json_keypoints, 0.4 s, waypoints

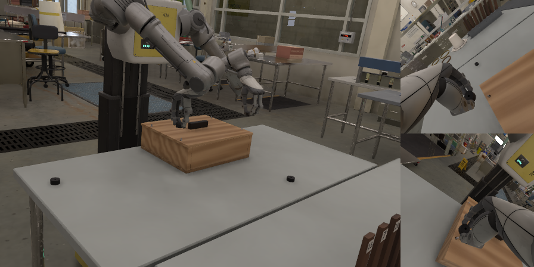R 548 -168 174, -3 1 -100, -100 4 3, 20, tips 15 31 134, 26 67 135, 6 68 135, -11 46 60. L 547 201 181, 2 0 -100, -100 -1 -2, 20, tips 15 -31 134, 26 -67 135, 7 -67 135, -11 -46 60. Base. Camera 1502 -965 529, -70 65 -30, 66 75 10
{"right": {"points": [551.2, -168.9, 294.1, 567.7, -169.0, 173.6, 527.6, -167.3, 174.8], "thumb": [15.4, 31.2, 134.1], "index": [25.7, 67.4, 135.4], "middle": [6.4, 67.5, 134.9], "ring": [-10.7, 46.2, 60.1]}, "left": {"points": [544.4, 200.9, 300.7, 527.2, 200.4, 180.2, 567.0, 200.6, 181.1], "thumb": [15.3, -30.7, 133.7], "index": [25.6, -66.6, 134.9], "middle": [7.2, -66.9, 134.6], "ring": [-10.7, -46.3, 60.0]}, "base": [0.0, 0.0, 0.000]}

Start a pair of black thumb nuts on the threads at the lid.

{"right": {"points": [553.8, -161.8, 294.0, 563.7, -161.1, 173.8, 538.4, -161.2, 174.3], "thumb": [14.4, 45.2, 130.1], "index": [24.7, 60.4, 133.3], "middle": [6.4, 60.6, 131.9], "ring": [-10.7, 45.4, 60.8]}, "left": {"points": [543.6, 165.3, 295.2, 534.2, 164.2, 175.0, 558.9, 164.3, 175.6], "thumb": [11.3, -43.7, 130.7], "index": [24.6, -60.6, 132.9], "middle": [7.2, -60.9, 132.6], "ring": [-10.6, -45.5, 60.6]}, "base": [-0.1, 0.0, 0.000]}
